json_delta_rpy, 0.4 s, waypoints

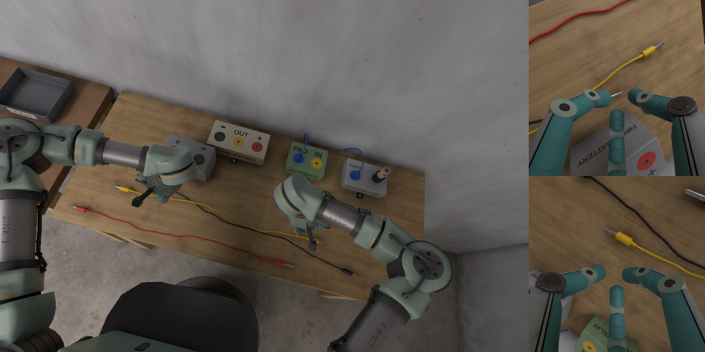R 465 -251 98, 3 -41 -91, 12 91 -40, 20, tips 0 -23 146, 13 8 146, -13 8 147. L 448 213 105, 0 41 -91, -10 91 41, 20, tips 0 23 147, 13 -7 146, -14 -8 146. Base. Camera 232 -69 898, 39 -1 -92, 24 -96 11

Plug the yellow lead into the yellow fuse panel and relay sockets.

{"right": {"position": {"x": -26.9, "y": 30.2, "z": -27.1}, "rotation": {"roll": -11.8, "pitch": 5.7, "yaw": 5.5}, "index": {"index_x": 0.3, "index_y": -0.2, "index_z": 0.1}, "middle": {"middle_x": 0.3, "middle_y": -0.1, "middle_z": -0.1}}, "left": {"position": {"x": -8.4, "y": 62.7, "z": -35.6}, "rotation": {"roll": 11.8, "pitch": 3.6, "yaw": -4.3}, "index": {"index_x": -0.1, "index_y": 0.4, "index_z": -0.7}, "middle": {"middle_x": 0.0, "middle_y": 0.1, "middle_z": 0.0}}}
